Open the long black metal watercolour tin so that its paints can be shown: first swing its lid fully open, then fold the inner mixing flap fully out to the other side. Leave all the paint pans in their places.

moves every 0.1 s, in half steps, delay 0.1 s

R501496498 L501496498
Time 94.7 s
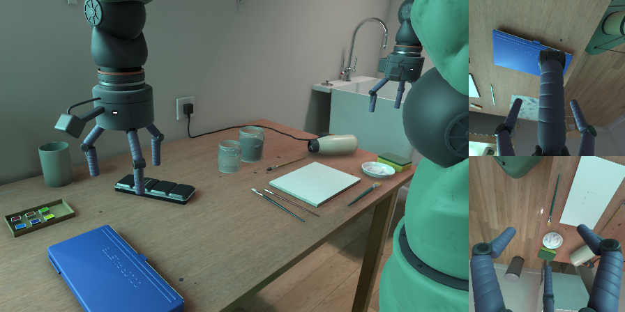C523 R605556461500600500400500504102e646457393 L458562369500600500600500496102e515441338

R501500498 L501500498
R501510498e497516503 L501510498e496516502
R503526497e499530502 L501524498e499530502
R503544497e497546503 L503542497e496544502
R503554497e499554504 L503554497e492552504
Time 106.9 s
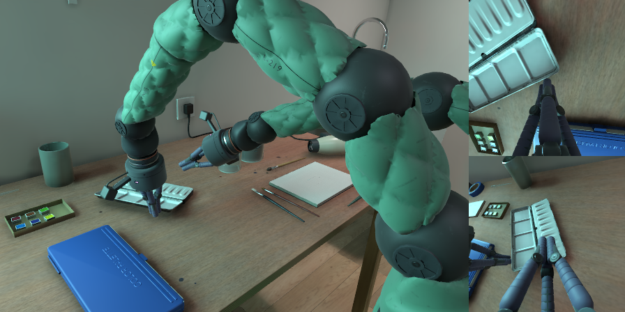C523 R469595455421554528521481596002e585533389 L454611421506598520595500469002e498496359

R518530535518490497500 L500500487
R517536530517490498500 L499494489
R514540524518490500500 L503476497492500504500
R512544517518490500500 L507456514482500506500
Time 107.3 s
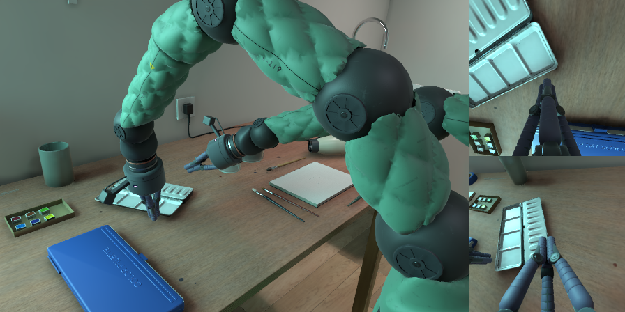C523 R472600460420553528516473595002e586538391 L454612419506598520595500469002e498496359

R508546512520490498500 L520448542475500508500
R508546509520490498500 L530454568471500510500
R505542504518490497500 L538476586471500510500
R503534500517492498500 L541494593471500510500
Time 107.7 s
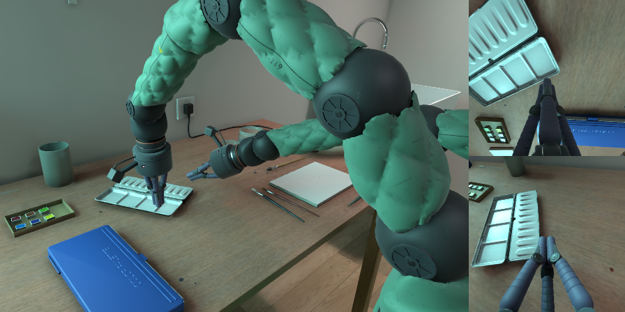C523 R473609462419551529509462592002e586549392 L457605428502600505595500469002e501496365

R503516500514494499500 L535514578471498510500
L527528558474498510500
R503500497503498500500 L517526532481500508500
hold
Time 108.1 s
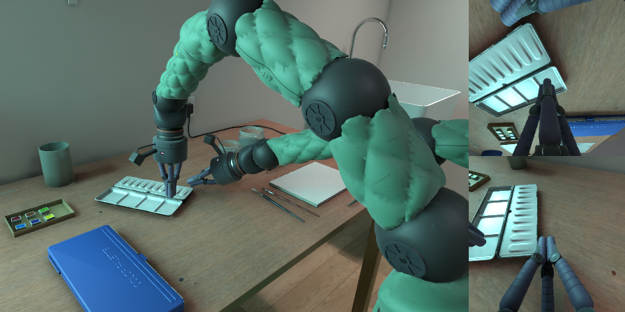C523 R472611462419550530506456590002e586552391 L462608439497599490595500469002e501503378

hold
R504496495
hold
hold
hold
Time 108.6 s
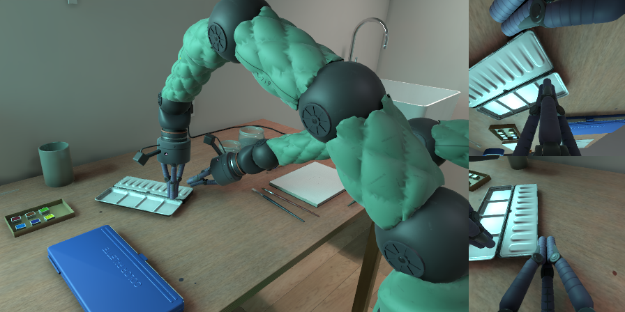C523 R472612462419550530506457590002e586552391 L462609439496599489595500469002e502504379

R502498494 L501500498500498500500
R500502490 L503504500
R500502487 L503506500
L504506498
L503504497
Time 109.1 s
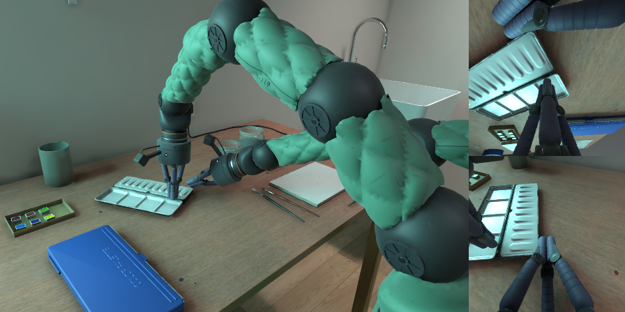C523 R472612461419550530506457590002e586552391 L462610439496599488595500470002e501505380

L503504497
R503496497500498500500 L501504498
L501504498
L501504498
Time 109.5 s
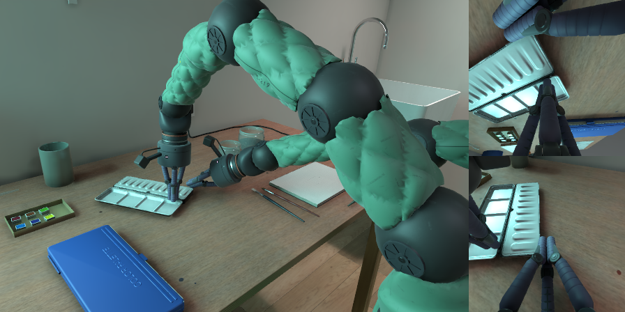C523 R472612461418550529506457590002e586552391 L462611439496599488595500470002e501505380

L501496498
R503496497
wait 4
R504496495 L503496503
R504498493 L505498507
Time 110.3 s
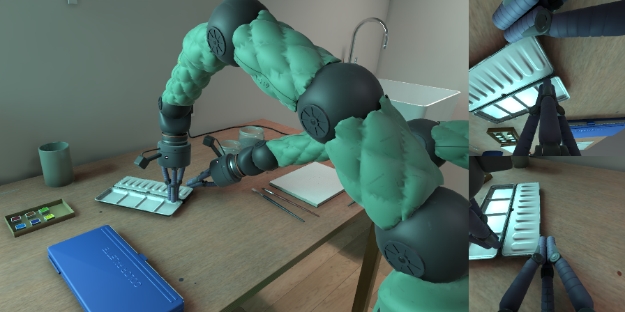C523 R472612461418550529505457590002e586552391 L462611439496599488595500470002e501505380

L505498509
R502496494 L505496512
L504494508
R502496494500500500500 L503490505
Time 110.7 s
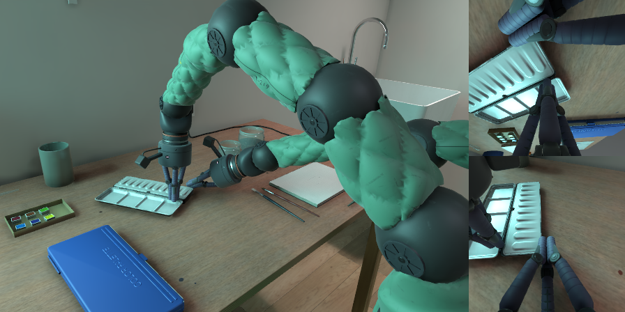C523 R472612461418550529506457590002e586552390 L463612441496599488595500469002e501506381

L503484503
R502498494 L503478503
L502474504506500499500
L503470505510498498500
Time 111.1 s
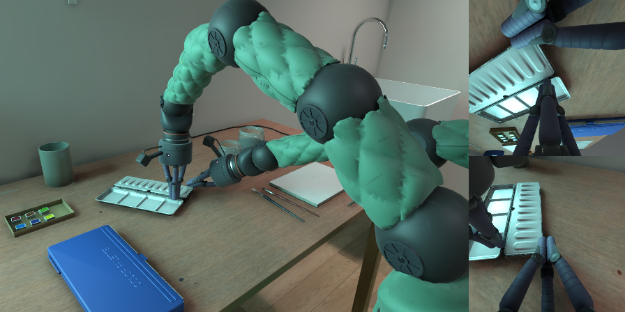C523 R472612461419550530506457590002e586552390 L463610441496599488595500469002e502505381

L504466508517498495500
L504462511521498494500
L507460516523500493500
L508458522525500492500
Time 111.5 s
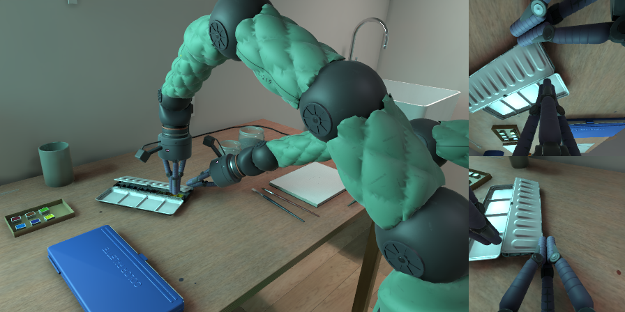C523 R472612461419550530506456590002e586552390 L463606442498600494595500470002e502503378

L510460529528500492500
L512464533528500492500
L514470537528502492500
R504502495500500500500 L515474538528502492500
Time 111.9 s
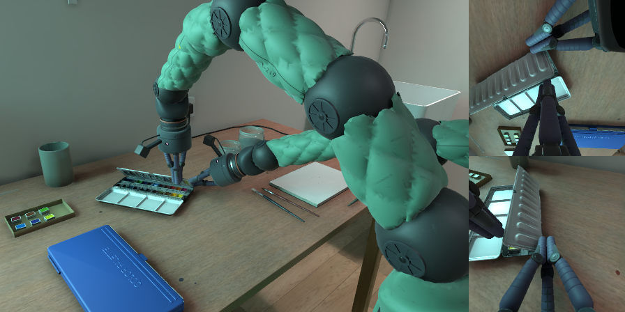C523 R472612461418550530506456590002e586552390 L465600447503599510595500470002e503498374

R510494510500506500500 L516482541528502492500
R514480530500512500500 L514488543526502493500
R519460546500518500500 L516494544523502493500
R521446551500520500500 L516502544522502495500
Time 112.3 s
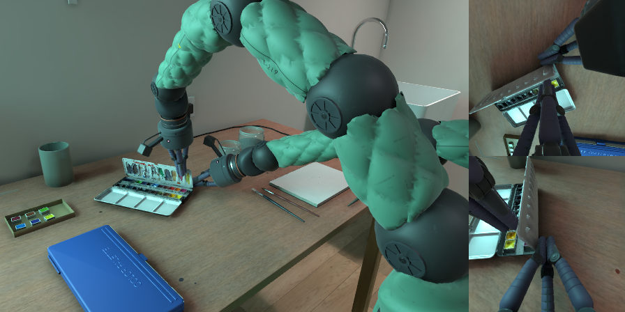C523 R473611463419550532509457590002e586550391 L467598454507597524595500469002e503498373

R520442545500522500500 L516512541519502495500
R518446535500520500500 L514516537519502495516
R516468528501516498500 L509506520
R514494524 L504490498510502498534
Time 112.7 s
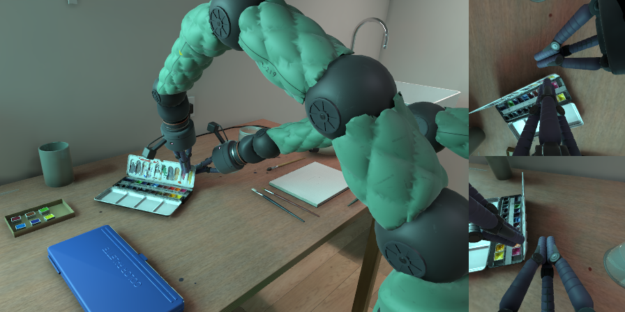C523 R475603471424550541519457588002e586542394 L469600461510594534595501468002e502500374

R514516524 L500468469
R514528521 L498452442503500500540
R512532520 L501444423500500500540
R511532514 L502444412500500500540
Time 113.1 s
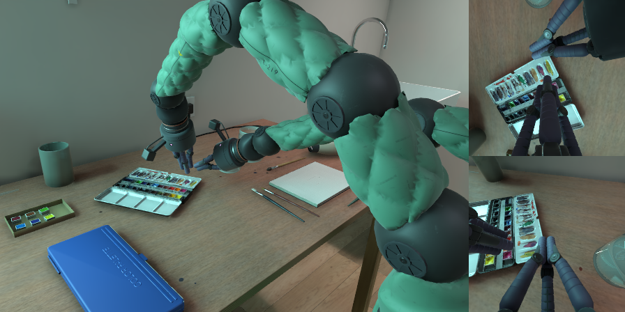C523 R477606475425550543521456588002e586546395 L469596456511592536595502467030e503495368

R510526510 L505450406498500499533
R508516506 L506454404498500499532
R506506505 L507458403
R506500505 L510460402500502500519
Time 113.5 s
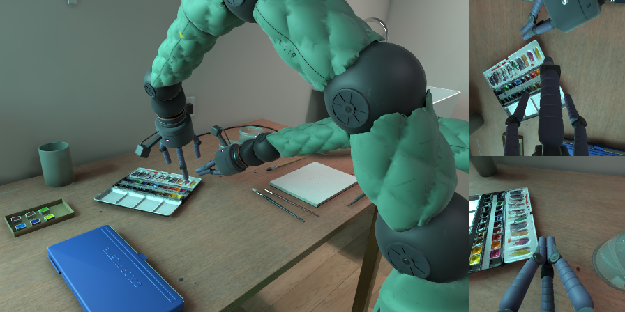C523 R478610477425550543521456588002e586551396 L469589442511592536595501468090e508486357

R508496506 L511462401
R509490508 L513464402
R516470505 L512470412
R526444500500500500510 L511474426
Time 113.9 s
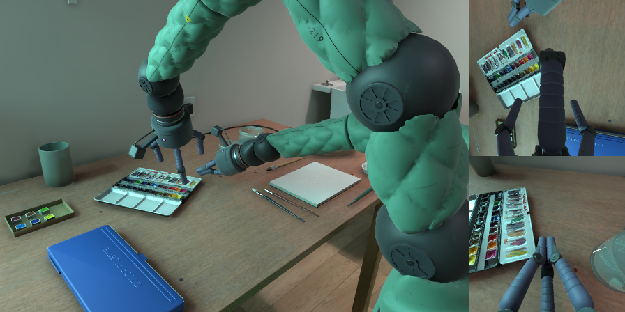C523 R478610479425550543521456587002e586552397 L471583427511592537594502467102e513480346

R543412494499500502508 L508482452
R560390487500500500540 L504488473
R575384478500500500540
R582384472500500500540
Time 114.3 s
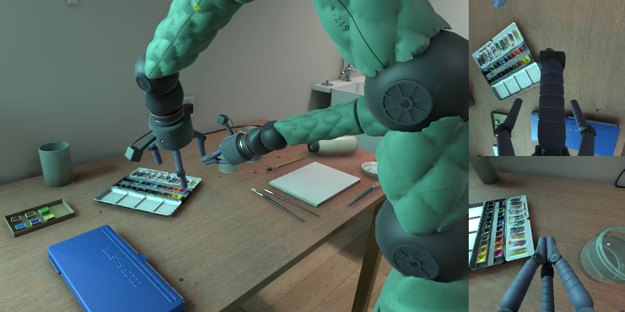C523 R484597478425550543522457587004e593535397 L472581419511592537594502467102e516478343

R579400469500500500540
R570420472500498500540
R549450478498498499540
R530474486498498499540
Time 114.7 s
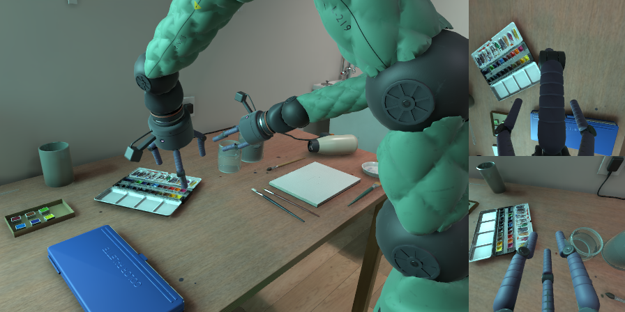C523 R495582475425549544522456587056e603520393 L472581419512592536594501467102e516478343

R513490490498500499537
R507494495500500500500
hold
hold
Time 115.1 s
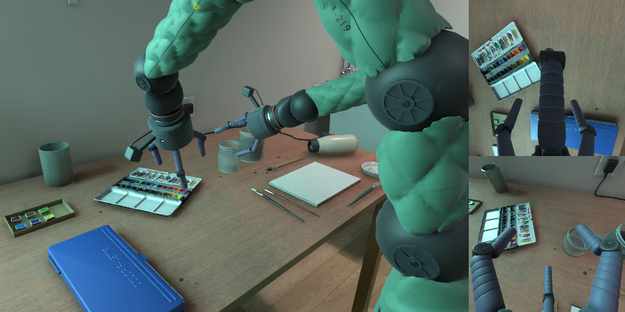C523 R498581474425550543521457588102e604518393 L472581419512593536594501467102e516478343

hold
hold
hold
hold
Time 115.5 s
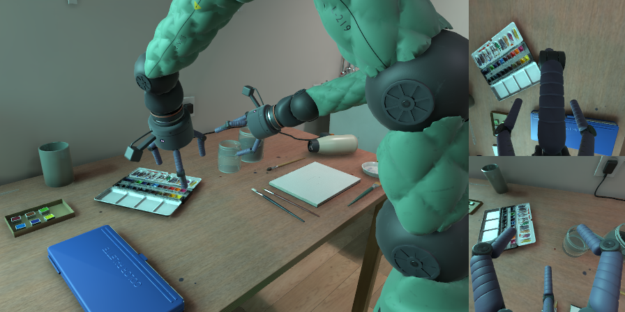C523 R498580474425550543521457588102e605518392 L472581419511593536594501467102e516478343

hold
hold
hold
hold
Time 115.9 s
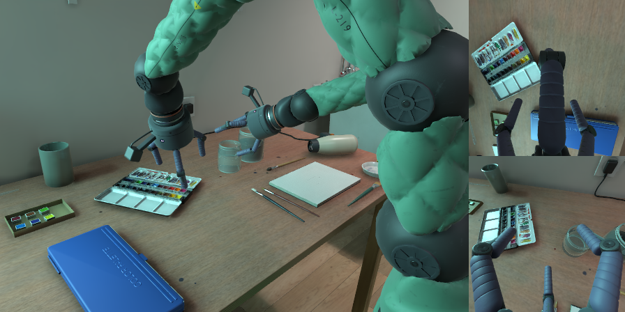C523 R498580474425550543521457588102e605518392 L472581419511593536594501467102e516478343

done
